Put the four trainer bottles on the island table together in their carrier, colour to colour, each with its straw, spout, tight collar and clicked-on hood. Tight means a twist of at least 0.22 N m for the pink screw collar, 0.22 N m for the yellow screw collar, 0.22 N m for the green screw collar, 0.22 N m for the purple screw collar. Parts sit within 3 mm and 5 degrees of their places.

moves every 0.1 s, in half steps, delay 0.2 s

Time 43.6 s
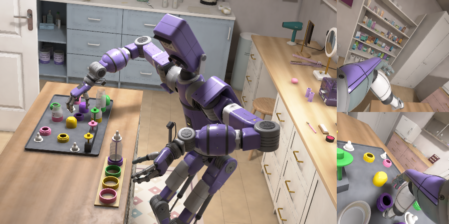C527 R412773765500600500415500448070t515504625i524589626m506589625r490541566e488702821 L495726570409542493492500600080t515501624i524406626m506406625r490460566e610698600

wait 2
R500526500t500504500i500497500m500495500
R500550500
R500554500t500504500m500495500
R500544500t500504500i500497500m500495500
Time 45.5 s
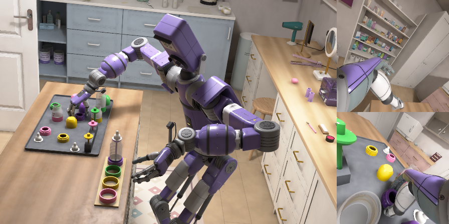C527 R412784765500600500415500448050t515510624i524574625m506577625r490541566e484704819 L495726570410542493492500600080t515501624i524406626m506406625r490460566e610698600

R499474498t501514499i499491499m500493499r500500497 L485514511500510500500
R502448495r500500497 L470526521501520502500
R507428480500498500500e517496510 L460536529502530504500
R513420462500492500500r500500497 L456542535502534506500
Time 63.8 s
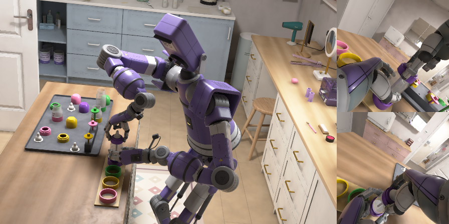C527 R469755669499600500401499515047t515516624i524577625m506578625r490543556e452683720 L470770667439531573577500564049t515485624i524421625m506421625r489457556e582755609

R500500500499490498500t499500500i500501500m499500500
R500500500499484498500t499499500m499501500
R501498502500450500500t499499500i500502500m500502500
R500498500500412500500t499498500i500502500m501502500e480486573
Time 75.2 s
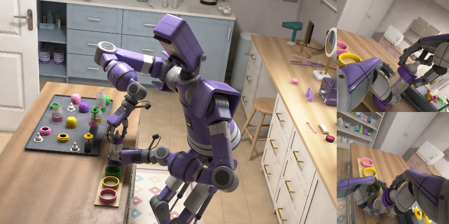C527 R470755668500600499426499433052t512513624i524579625m508581626r490543555e445688745 L471770667440531574578500563056t514488624i524417626m506417626r489457556e582755608

R482440525500504500500t502498500i499502500m499501500r500499505e508462546 L539476453i500491499m500491499r501502507
R465438547500508500500t501501500m500498500r500499505 L550466438t500504500i500497500m500497500r500501505
R450456568500514500500t501501500m500498500r500499505 L552456431r500500503
R442480580502520499500r500499504 L546450429500498500500
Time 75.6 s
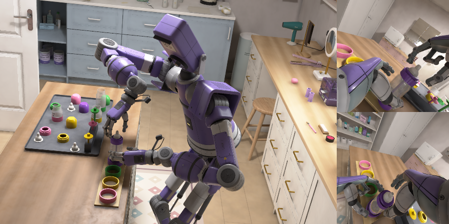C527 R467745672499600499425499434064t514507625i523586625m507587626r490542561e446682755 L477766659440531574578500563081t515501624i524404625m506405625r490460564e592744603

R439496582502522499500e517514599 L531452424500492500500e552422489
R437504584500522500500e524520600 L519458414499484498500e546440501
R439508584500520500500e529528596 L509462412499476498500e537458506
R440508585502520499500 L505464407499470498500e532468509
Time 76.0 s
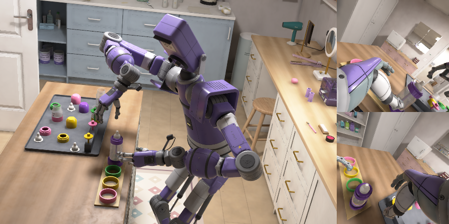C527 R454740689500600499416499446063t515508625i523585625m507586626r490540566e450685777 L486756642437532571575500566080t515501624i524405625m506406626r490460566e604727600

R447508591502520499500 L503466403498468496500e529482512
R455506594503518501500 L504468401498470496500e526484511
R460506597501518502500 L509466401499472498500
R467508598500518500500 L511464402499472498500
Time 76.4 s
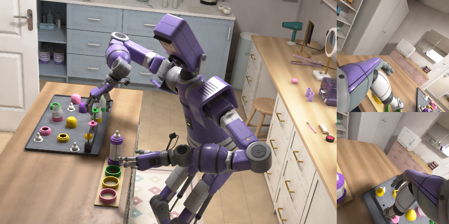C527 R442742709500600499409500459063t515508625i523585625m507586626r490540566e460693797 L486748622425534557560499580080t515501624i524405626m506406626r490460566e610720601

R473510602502518499500 L512464408498470496500
R478508604503520501500 L514464414498468496500
R482506603501522502500 L515466422498466496500
R488508602500524500500 L516466429498464494500
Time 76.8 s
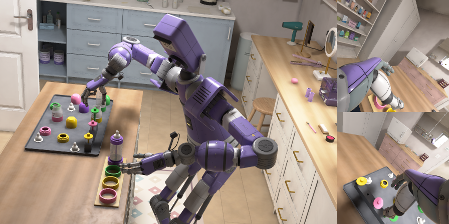C527 R436744730500600500404500471063t515508625i523585625m507586626r490540566e476703814 L488741602416536540543499590080t515501624i524405626m506406626r490460566e613718603

R493508604502524499500e585548543 L517464430498464494500
R495508604502522499500e583548533 L517466430498464496500
R498508605500522500500e586548525 L518464428497464497500
R502508605502522499500 L517464432497466497500
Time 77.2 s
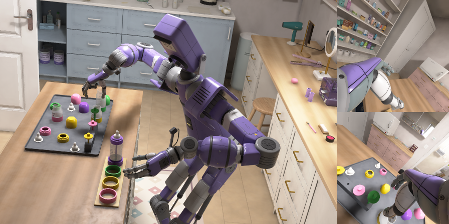C527 R434745753500600500401500488063t515508625i523585625m507586626r490540566e494713823 L491733585410540517518498598080t515501624i524405626m506406626r490460566e613717603

R506506604503520501500 L515470446498472496500
R507508605502520499500e577530507 L508480462499480498500
R507506596500518500500e568528502 L503490481499490498500
R508506583500516500500e553524498
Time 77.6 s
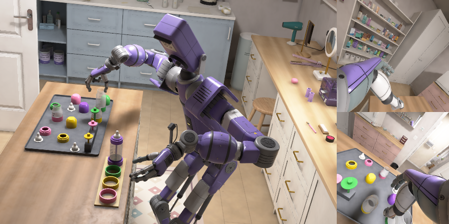C527 R435747779500600500400500506063t515508625i523585625m507586626r490540566e512721826 L494726570409542495494500600080t515501624i524405626m506406626r490460566e611715601

R506504562502512499500e539510501 L502500499
R503502538503508501500e522504500
R501500519 L500500500
R500500506500502500500
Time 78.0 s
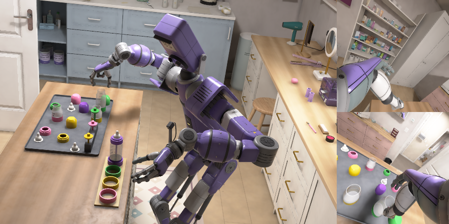C527 R436748792500600500401500514063t515508625i523585625m507586626r490540566e521725826 L495726570410542494493500600080t515501624i524405626m506406626r490460566e611715601

hold
hold
hold
hold
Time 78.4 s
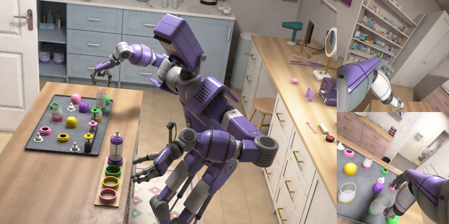C527 R436748793500600500401500516063t515508625i523585625m507586626r490540566e522725826 L495726570410542494493500600080t515501624i524405626m506406626r490460566e610715601

hold
R499524498t500504500i500495500m500495500
R501546497
R502550499t500504500i500495500m500495500e518514497
R500540500t500504500i500495500m500494500
R500522500t500504500i500495500m500494500
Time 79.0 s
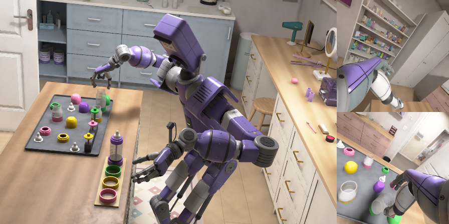C527 R436756793500600500401500516055t515511625i523580625m507581626r490540566e524726825 L495726570410542494493500600080t515501624i524405626m506406626r490460566e610715601

R500506500t500504500i500495500m500494500
Rt500504500i500495500m500494500
Rt500504500i500495500m500494500
Rt500504500i500495500m500494500
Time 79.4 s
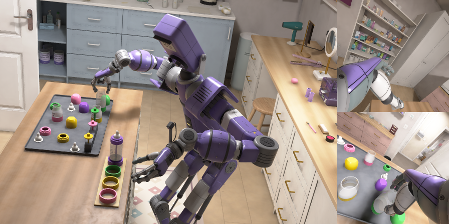C527 R436759793500600500401500516045t515515625i523575625m507575626r490540566e525727825 L495726570410542494493500600080t515501624i524405626m506406626r490460566e610715601

Rt500505500i500495500m500499500
Rt500500499i500495500
Rt500502500i500499500m500497499
Rt501507499i500497499m499494498r500500499
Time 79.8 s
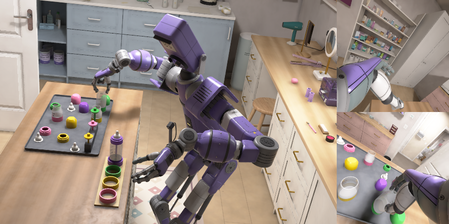C527 R436759793500600500401500516039t515517625i523570626m507571626r490540566e525727825 L495726570410542494493500600080t515501624i524405626m506406626r490460566e610715601

Rt501514498i500496499m499493498r500500497
Rt501516498i499494499m500493498
Rm500493498r500500497
R500496500m500492498r500500497
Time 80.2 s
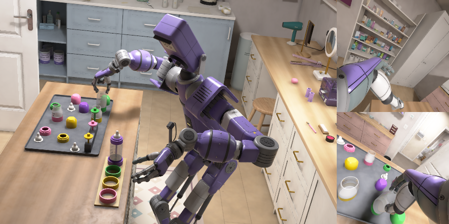C527 R436759793500600500401500516037t515518624i524569625m506570625r490540564e525727825 L495726570410542494493500600080t515501624i524405626m506406626r490460566e610715601

R500474500i499493498
R500448496r500500497
R501422480e466484506
R502408462500498500500r500501497e445482503
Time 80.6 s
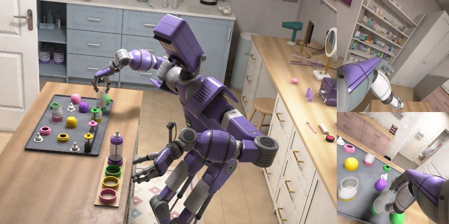C527 R436753793500600500401500516036t515518625i523569625m506570626r490540560e523725826 L495726570410542494493500600080t515501624i524405626m506406626r490460566e610715601

R503414440500488500500e436476503
R506424420500478500500e426468498 Le500496500
R507436406499474498500r500501498e420466494
R506446400500474500500e414458486
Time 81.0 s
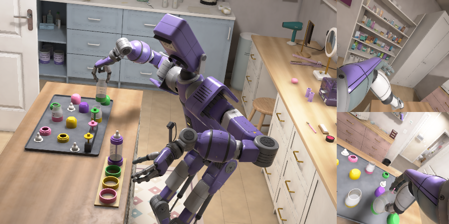C527 R437737783500600500401500510036t515518625i523569625m506570626r490541558e510720826 L495726570410542494493500600080t515501624i524405626m506406626r490460566e610715601

R506456398500476500500e414454481
R507460397500476500500e413452473
R508460395499476498500
R508460395499476498500
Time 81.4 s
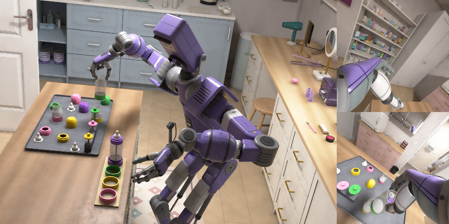C527 R438726762500600500400500491036t515518625i523569625m506570626r490542556e491710822 L495726570410542494493500600080t515501624i524405626m506406626r490460566e610714601

R508462395498476501500
R511466396498476501500
R516468392500476500500
R518472393500476500500e437440431
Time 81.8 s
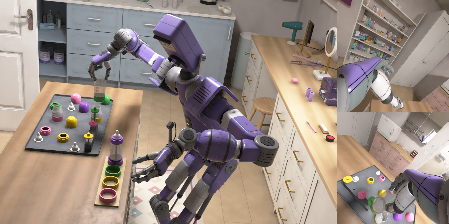C527 R440717739500600500404500474036t515518625i523569625m506570626r490542556e473698812 L495726570410542494493500600080t515501624i524405626m506406626r490460566e610714601

R520474392498474501500
R524478395497474499500
R529482393497474499500
R531486392500472500500
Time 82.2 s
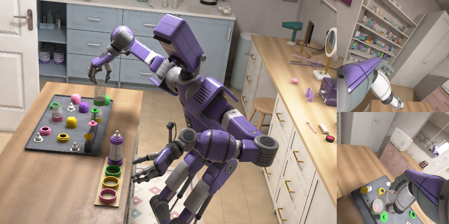C527 R445711712500600500411500454036t515518625i523569625m506570626r490542556e460686795 L495726570410542494493500600080t515501624i524405626m506406626r490460566e610714601

R533488396500472500500e469460415
R535492397498474501500e476464415
R539494395498474501500e478472410
R542498396498472501500e483478407
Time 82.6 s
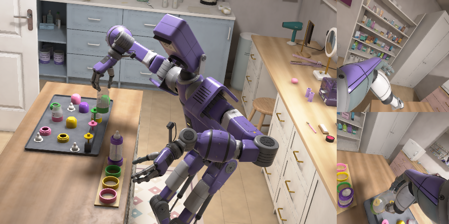C527 R451708692500600501421501439036t515518625i523569625m506570626r490542556e453677776 L495726570410542494493500600080t515501624i524405626m506406626r490460566e610714601

R542500398498472501500e489484410
R540502399497474499500e493488410
R542508398497472499500t500515497r500501500e497496408
R539520401498472501500e499504414
